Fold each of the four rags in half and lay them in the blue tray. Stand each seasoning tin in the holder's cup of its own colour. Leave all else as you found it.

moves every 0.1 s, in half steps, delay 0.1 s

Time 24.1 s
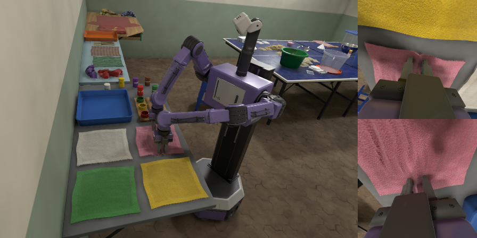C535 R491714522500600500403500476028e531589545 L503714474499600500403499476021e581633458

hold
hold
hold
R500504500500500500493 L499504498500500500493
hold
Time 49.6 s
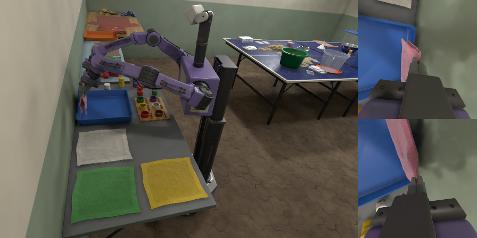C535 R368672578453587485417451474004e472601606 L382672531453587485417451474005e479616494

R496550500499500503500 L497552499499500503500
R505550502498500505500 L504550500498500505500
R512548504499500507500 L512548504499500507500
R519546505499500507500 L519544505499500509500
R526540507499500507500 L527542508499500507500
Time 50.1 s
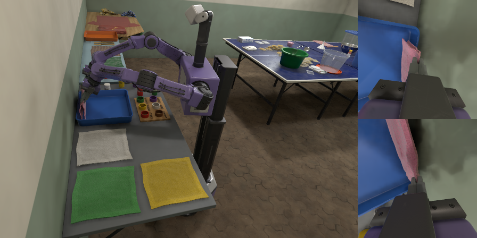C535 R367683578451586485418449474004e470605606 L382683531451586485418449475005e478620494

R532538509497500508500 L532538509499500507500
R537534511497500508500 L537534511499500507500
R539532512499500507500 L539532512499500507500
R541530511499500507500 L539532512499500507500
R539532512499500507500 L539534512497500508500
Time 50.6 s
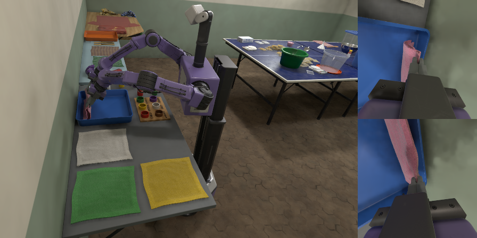C535 R373691580447583483421444475004e472601607 L388691533447583484421444475005e478619490

R537534511497500510500 L539534510497500508500
R537536511497500510500 L537534511497500510500
R537534511497500510500 L536534509497500510500
R537534511497500510500 L536534509496500510500
R537534511497500510500 L536534509497498510500
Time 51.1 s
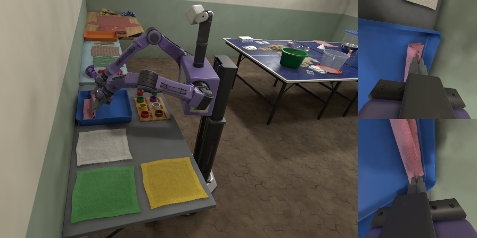C535 R381698582442579482424439476004e473598609 L395698535442580483424439477004e479618489

R537536511 L537534511497498508500
R539534512498500505500 L538534513
R539532512 L539532512499500503500
R537528511 L537528511
R532524509500500500500 L533524508
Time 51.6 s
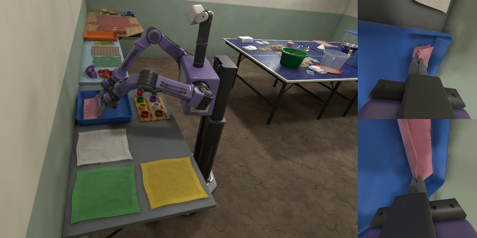C535 R388705585438576481427435477004e473598611 L403705537439577481427436477004e479618490

R525518507 L525516507
R517512506 L517512506
L510506503
hold
hold
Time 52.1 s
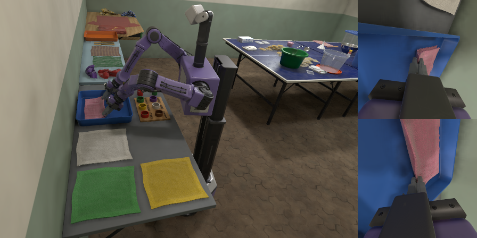C535 R393708586438577481427436477004e473598612 L408708539438576481427436477004e479619491

hold
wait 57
R503498501500500500510 L503496501500500500510
R505494502500500500520 L505494502500500500520
hold
R507494501 L505494502
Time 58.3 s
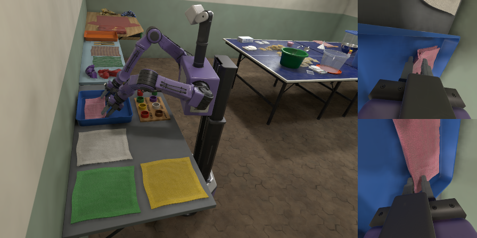C535 R394708586439577481427436477024e473597612 L408708539438577481427436477024e479618491

R514488503 L512488504
R522476506 L522476506
R529454508501502497500 L529454508501502497500
R534438510501504493504 L529438508501504493504
R529436508505508485500 L517436504504508483500
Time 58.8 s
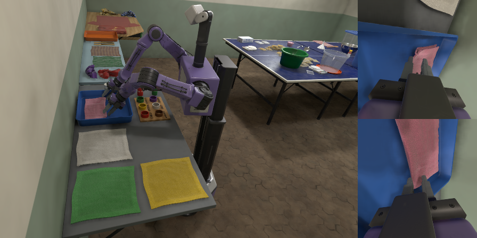C535 R397705587439577481427436478024e476593613 L411705540439577481427436477024e480615490

R523442504505512476503 L502444499507510475503
R516456502509514468500 L491454495507514469500
R513464499507516465504e533486448 L486464493508516467504
R514470497507516465500 L485468491507518465500
R515470490505516465503 L486472486507518465503
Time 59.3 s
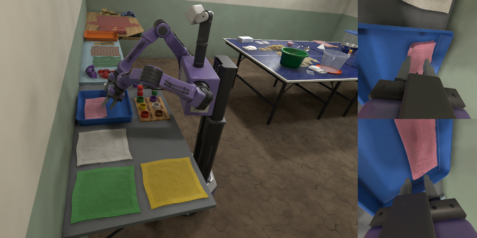C535 R401694589451586489416449481035e486586607 L412693540451586488416449481036e483611483

R515472472505516465500 L484474472505518465500
R513476458505518464503e497518460 L482476456505518465503
R509480438504516466500e484524472 L479478437504518466500
R508482423504516466503e473528487 L477480423504516468503
R505484416502514469500e465534495 L478484414503516471500
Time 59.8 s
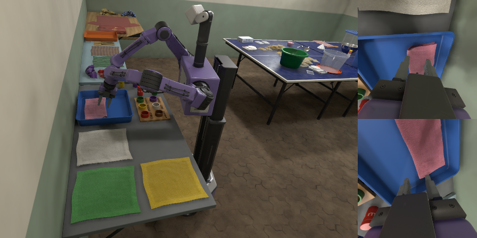C535 R404688583472596497404472491041e487588598 L409688533472596497404472491042e483613479

R503486412502514473500e459540499 L478486410502514473500
R502488410501514476500e455548501 L479490407500514474500
R501492411500512478503e454554499 L480492409499512477503
R499494418499510481500e458556491 L481494417499510481500
R499496429500508483500e465554488 L485496431498508486500
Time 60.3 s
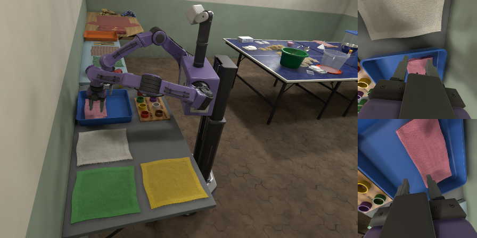C535 R405685565491600500400491500047e479596597 L405685515492600500400492500048e483617476

R500498446499506487500e473546487 L489498446497506488500
R500500463499506492500 L494500464499506492500
R501500480 L496498480
hold
hold
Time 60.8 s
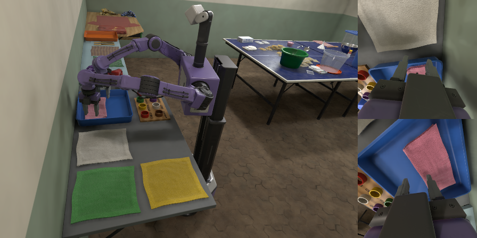C535 R405685554500600500400500505047e474605595 L402685504500600500400500505048e482619477

L502500499
hold
hold
hold
B500500504
B500500516
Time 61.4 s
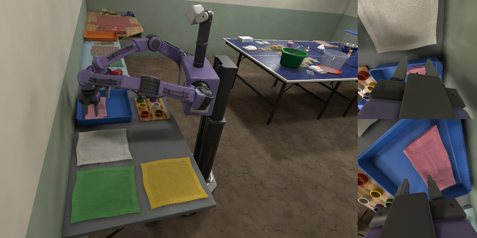C535 R405685553500600500400500505047e474605594 L403685504500600500400500505048e482619477

B500500534
R500500496 L502500495 B500500550
R501498493 L501500493500498500500 B500500562
R501500493 L501500493 B500500567
R501500497500498500500 B500500568
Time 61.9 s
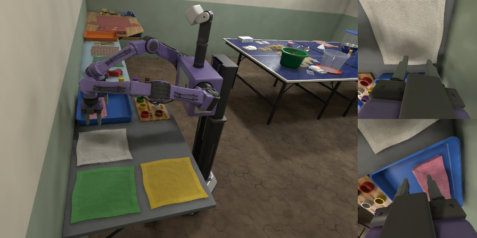C535 R408685529500600500401500489047e470605583 L414685480500600500401500489048e494619468

B500500563
R501498502 B500500553
B500500538
L500500504 B500500521
R498500505
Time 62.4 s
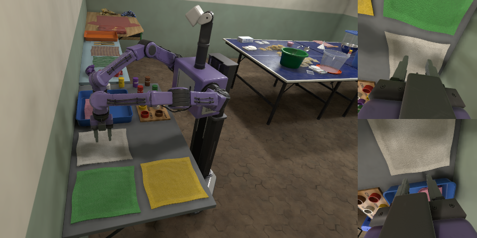C535 R418685501500600500405500469047e468605565 L433685453500600500405500470048e515619457

L497498508
R498500505500502500500
hold
L501500497
hold
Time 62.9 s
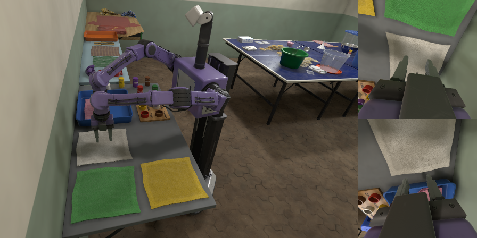C535 R418685501500600500405500470047e468605564 L433685454500600500405500469048e516619457

hold
hold
hold
hold
R497514499 L497514499
R495534498e482522503 L496532500
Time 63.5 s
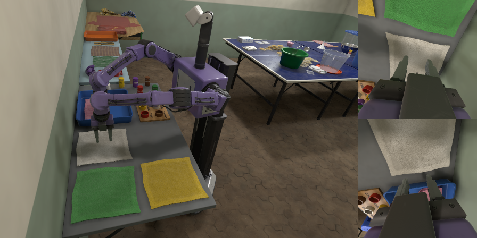C535 R418685501500600500405500470047e468605564 L433685454500600500405500469048e516619457

R490560497500498500500 L493558499
R487578495 L492580497
R490590496 L492592497
R494594496 L495594498
R497586499 L497586499
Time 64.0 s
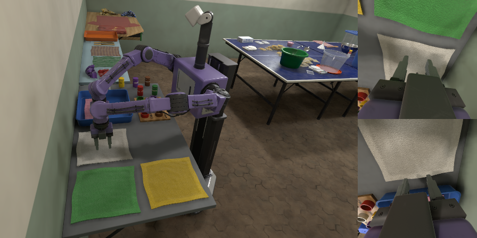C535 R416698501500600500405500469047e464612563 L432699453500600500405500469048e514625457

R498574501 L500574500
R498556501 L500556500
R500540500 L500540500
R502526499 L500526500
R502518499 L500518500
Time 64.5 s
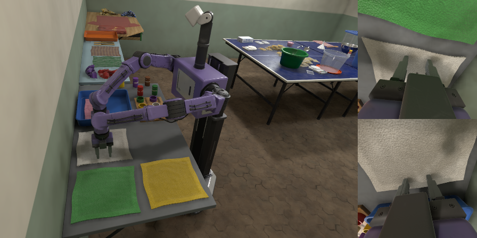C535 R416712500500600500405500469047e462620560 L431712453500600500405500469048e512633457

R500516500 L500514500
R501514502 L500512500
L500510500
R500504500
hold
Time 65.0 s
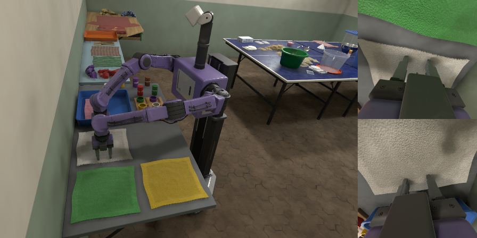C535 R416714500500600500405500469047e462622560 L431714453500600500405500469048e512635457

hold
hold
R500504500500500500493 L500504500500500500493
hold
R500502500500500500497
L500504500500498500497
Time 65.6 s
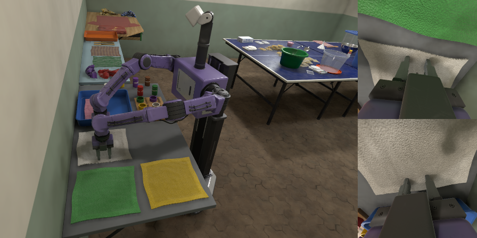C535 R416714500500600500405500469040e462622560 L431714453500600500405500469041e512635457

hold
hold
hold
R500504500500500500494 L500504500502500499494
hold
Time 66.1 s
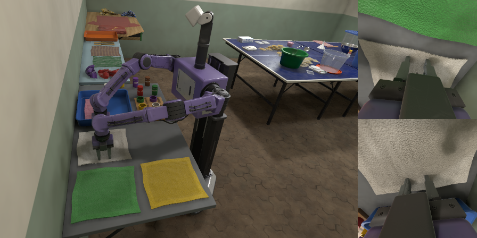C535 R416714500500600500405500469038e462622560 L431714453499600500405499469038e512635457

hold
hold
R498502501500500500492 L500504500500500500492
hold
R498502501500500500497 L500504500500500500497
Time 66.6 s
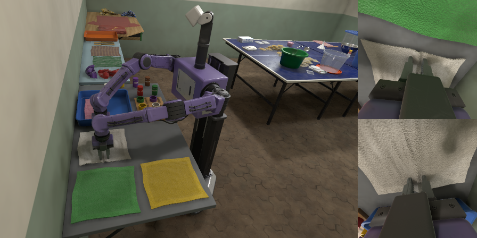C535 R416714500499600500405499469024e462622560 L431714453500600500405500469025e512635457

hold
R500504500500500500494 L500504500499500498494
hold
L500504500499500498497
hold
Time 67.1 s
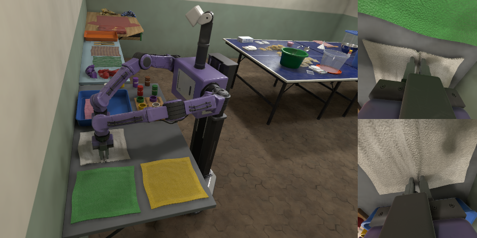C535 R416714500499600500405499469016e462622560 L431714453500600500405500469017e512635457

hold
R500502500499500498493 L500504500500500500495
hold
R498502501500500500497
hold
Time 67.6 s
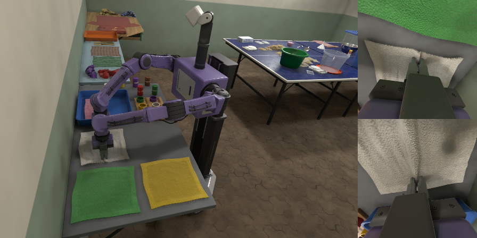C535 R416714500500600500405500469009e462622560 L431714453500600499405500469009e512635458

L500504500502500499495
hold
hold
R498504501502500499490
hold
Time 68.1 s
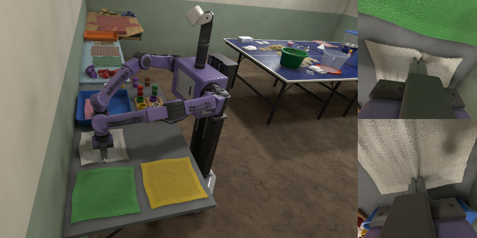C535 R416714500499600500405499469005e462622560 L431714453500600500405500469005e512636458

hold
R500502500500500500500
hold
hold
hold
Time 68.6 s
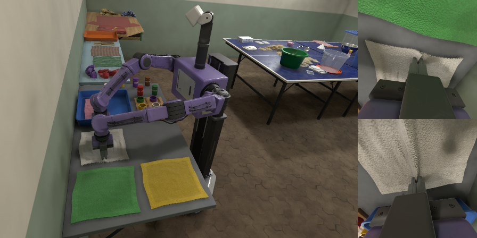C535 R416714500499600500405500469004e462622560 L431714453500600500405500469005e512636458

R498490501 L500490500
R498472501 L500472500
R498448501 L500448500
R500428500 L502428499
R500416500 L502416499
R501412502 L503412501
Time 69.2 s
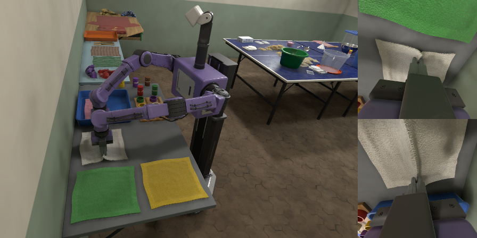C535 R416706500499600500405499469004e463618561 L431706453500600500405500469005e513632457

R499412503500500500500 L499412503498500501500
R495412504499498503500 L498412505499498503500
R494412507498498505500 L497412508498498505500
R491412510498496505500 L497412510499496507500
R488414513497494508500 L495414515497494508500
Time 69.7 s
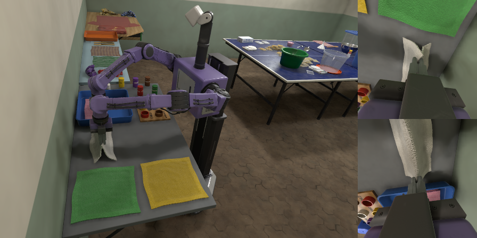C535 R415688501498600499405497468004e465608564 L431688454498600499405498468005e515622457

R481418516496492510500 L493416520496492510500
R469422525495490515500 L489422531495488515500
R462430533494486517500 L484430541492486518500
R451438539492482523500 L480438551491482521500
R445446544490480523500 L477446559490480523500
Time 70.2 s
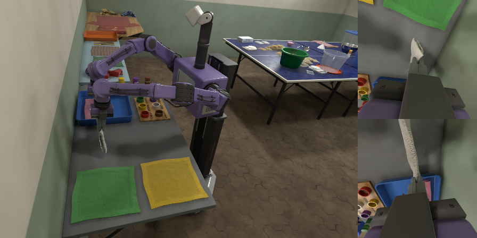C535 R410672505489599495408488462004e468599570 L429672459489599495408488462005e518614457

R442454548489478526500 L476454564488478524500
R440458548488478524500 L475460566488478524500
R440466548488476524500 L474464569488478524500e498464531
R440470548486478525500 L473470567488478522500
R446478543488480522500 L475478562487480521500
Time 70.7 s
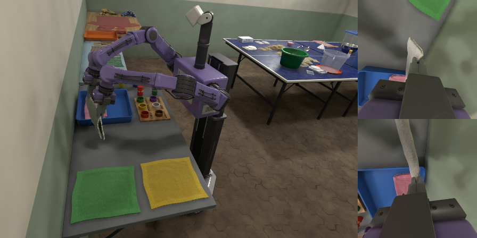C535 R398663515475595484419470450004e468590581 L424663472474595484419470450005e519607461

R452482537489482520500 L479484554488482518500
R466488527491486515500 L484490539491486515500
R476492516493490509500 L489494526
R487496510 L495496513496496506500
L498498505
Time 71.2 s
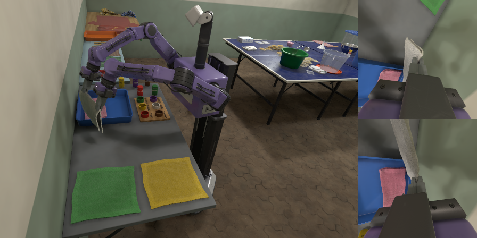C535 R390660521467591474428458445004e466587591 L420660482467591475428459445005e517603468

L501498502499498503500
R500500500
hold
L500500500
hold
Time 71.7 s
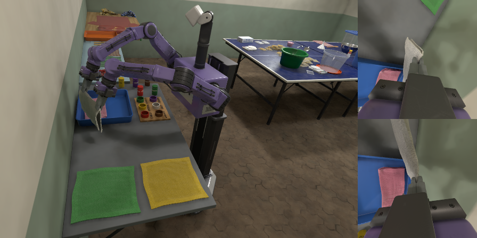C535 R389660521467591474428458445004e466587591 L420660482466590474429457444005e517602469

hold
hold
hold
hold
hold
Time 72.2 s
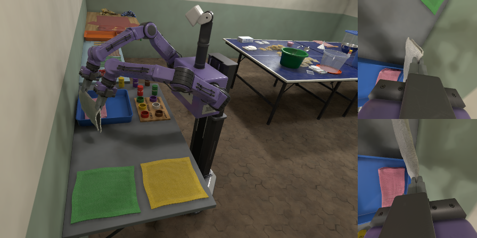C535 R389660521467591474428458445004e466587591 L420660482466591474429458444005e517602469

hold
hold
hold
hold
hold
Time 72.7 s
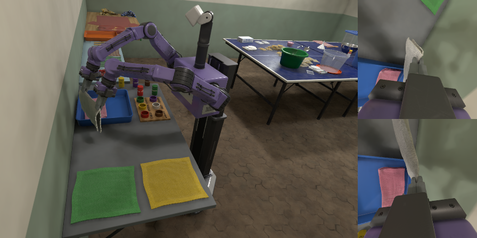C535 R389660521467591474428458445004e466587591 L420660482466591474429458444005e517602469

hold
hold
hold
hold
hold
hold
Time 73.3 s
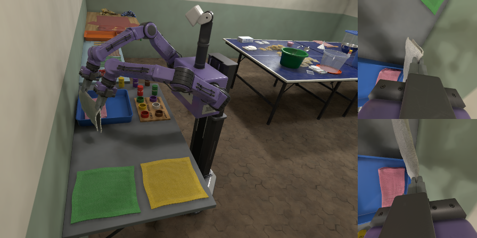C535 R389660521467591474428458445004e466587591 L420660482466591474429458444005e517602469

hold
hold
B500500498
B500500490
B500500474
R500500504 L499500503 B500500456
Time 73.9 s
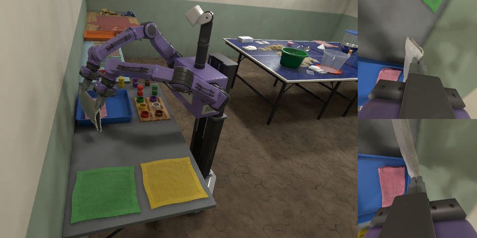C535 R388660524466591475427458446004e466587592 L418660484466591475428458446005e516602469

R499500507 B500500442
L499498507 B500500434
R500498504 L500498504 B500500431
R501498502 L501498502 B500500433
L500498500500502500500 B500500440
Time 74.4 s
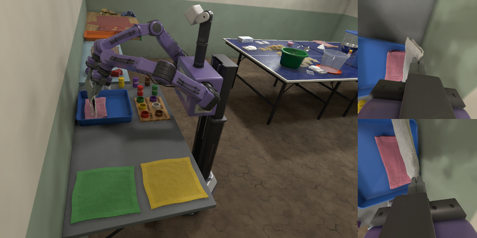C535 R384660563461591482417458463004e474587611 L404660518461591483418458463005e497602480

B500500452
R499500498500502500500 L501500497 B500500468
R500500496 B500500486
R501498491 L501500491500500500500
hold
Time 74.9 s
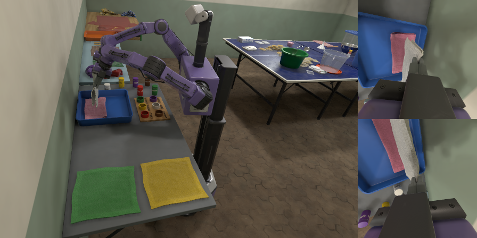C535 R385660585459591487413458474004e482587623 L399660538459591488413458474005e485602490

L500500496
hold
hold
hold
hold
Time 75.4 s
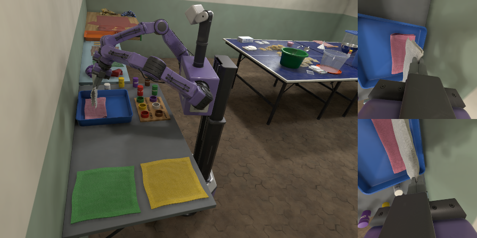C535 R385660584459591488413458474004e482587622 L399660537459591488413458474005e486602489

hold
hold
hold
hold
hold
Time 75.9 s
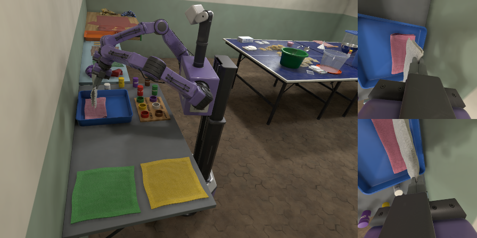C535 R385660584459591488413458474004e482587622 L399660536459591488413458474005e486602489

R492500497 L492500497
R483502494499502503500 L483500494499502503500
R468506491498500505500 L470504491498500505500
R458510487497500508500 L461510488497500508500
R453514485497500510500 L453514487497500510500
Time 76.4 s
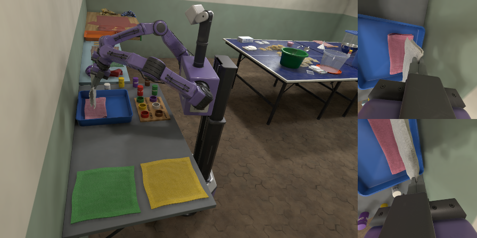C535 R382660583458590487414456474004e481589621 L396660535458590487414456474005e485603490

R451518485497500510500 L453518485497500510500
R453524485497500510500 L453522485497500510500
R455526486497500508500 L457526485497500508500
R461532488 L461532488
R463536489498500505500 L466538490
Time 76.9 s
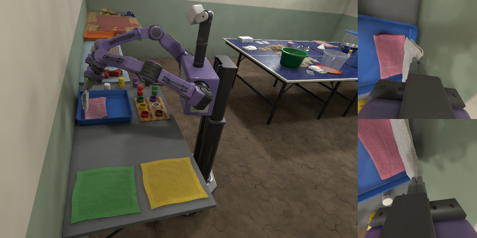C535 R373665580454587486416451474004e474596618 L387665532453587486417451474005e482608492

R470542491 L471542492499500503500
R475546493 L477546492
R483548496 L483548494
R490550497 L490550496
R497550499 L497552499499500503500
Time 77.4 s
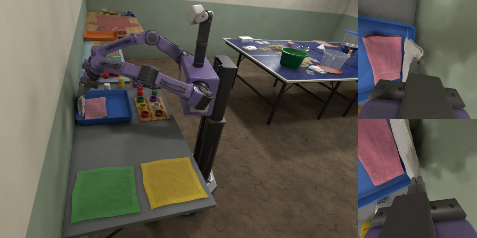C535 R367674578452587485417450475004e469603616 L382674531452587485417450475005e479615495

R504550500500500504500 L504550500500500504500
R512550504499500507500 L512550504499500507500
R519546505497502508500 L519546505499500507500
R527540508497502508500 L527542508499502507500
R532538511497500508500 L534538510499502507500
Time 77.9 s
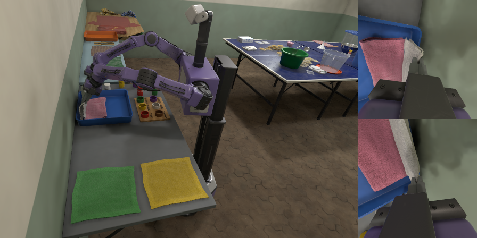C535 R369684579450585484419447475004e468605615 L383684531450585484419447475005e478618493

R537534511499500507500 L537534511499500507500
R539532512499500507500 L539532510499500507500
R539530512499500507500 L539532512498500505500
R539532512499500507500 L539532510497500508500
R537532511497500508500 L537532511497500508500
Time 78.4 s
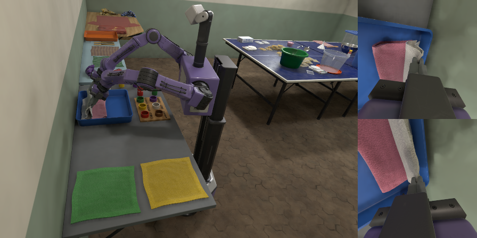C535 R376691581445582483422443476004e471600615 L391691534446582484421443476005e479616490

R537534511497500510500 L537532511496500510500
R535534512497500510500 L537534511497500510500
R535536512497500510500 L537536511497500510500
R537536511497500510500 L537536511497500510500
R537534511 L537536511
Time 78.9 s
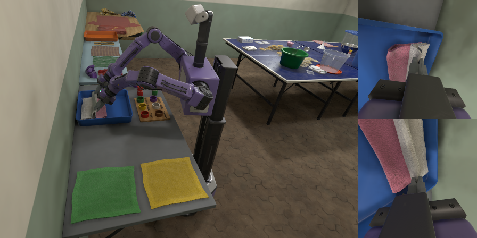C535 R383698583441578481425438477004e474597613 L398698536440578482425438477005e479615490

R539532512 L539534512
R539530512 L539532512
R537528511 L537528511
R532524509 L532522509
R525518507 L524516505
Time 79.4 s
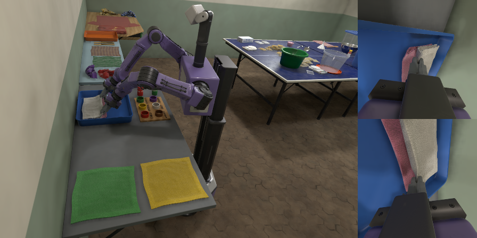C535 R391705586439577481427436477004e475597608 L406705538439577481427436478005e479615491

R517512504 L517512504
R510506503 L512506502
hold
L503500501
hold
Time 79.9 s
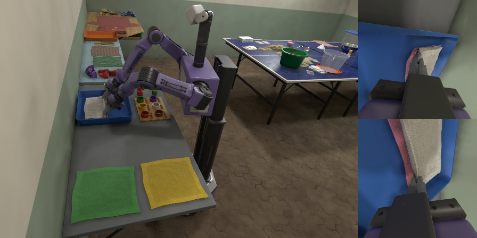C535 R394707586439577481427436477004e476597607 L409707539439577481427436477005e479615492

hold
R503496501498500501510 L503496501500500500510
R505494502498500501520 L505494502500500500520
hold
R507496501 L505494502
R515486505 L514486503
